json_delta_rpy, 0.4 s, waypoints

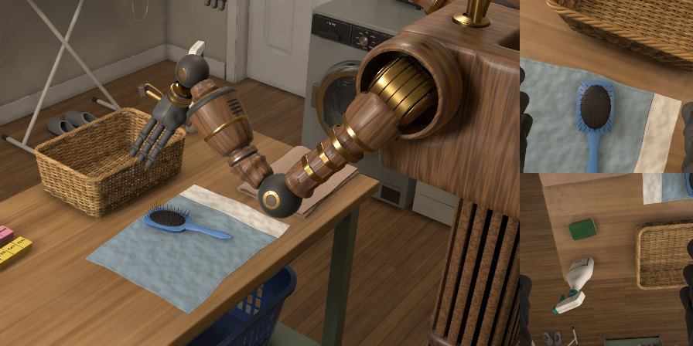R 673 29 506, 0 0 -100, 0 100 0, 126, tips 0 -75 145, 23 74 147, 0 74 147, -23 74 147. L 637 352 220, 41 9 -91, 25 -97 2, 126, tips 0 76 145, 23 -74 147, 0 -74 147, -23 -74 147. Camera -541 1538 1129, 51 -70 -51, -79 -61 5

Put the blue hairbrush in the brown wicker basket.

{"right": {"position": {"x": 0.1, "y": 4.0, "z": -0.8}, "rotation": {"roll": 0.0, "pitch": 0.0, "yaw": 0.3}}, "left": {"position": {"x": -8.9, "y": 3.9, "z": -30.2}, "rotation": {"roll": -0.8, "pitch": 3.8, "yaw": 0.2}, "grip": 0.89, "thumb": {"thumb_x": 0.0, "thumb_y": -16.0, "thumb_z": 4.4}, "index": {"index_x": 0.0, "index_y": 8.4, "index_z": 2.4}, "middle": {"middle_x": 0.0, "middle_y": 8.4, "middle_z": 2.4}, "ring": {"ring_x": 0.0, "ring_y": 8.4, "ring_z": 2.4}}}
